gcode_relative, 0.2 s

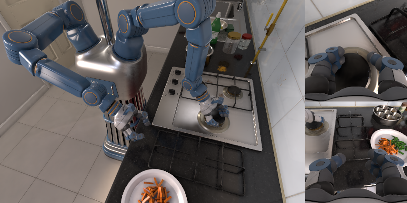R 424 334 139, 10 82 -57, 99 -13 -1, 43, tips 0 -34 116, 15 32 117, -15 32 117. L 224 640 54, 30 71 -63, 91 -41 -3, 45, tips 0 34 116, 17 -33 118, -3 -34 117. Camera 728 486 689, -62 -21 -76, -29 96 -3

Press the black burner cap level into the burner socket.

T1 G91 G1 X0.0 Y0.0 Z0.0 A0.0 B0.0 C0.0 S43.8
T2 G91 G1 X-0.1 Y-4.4 Z-3.0 A0.0 B0.0 C0.0 S43.8
T2 M100 (middle) -2.7 0.3 -0.6
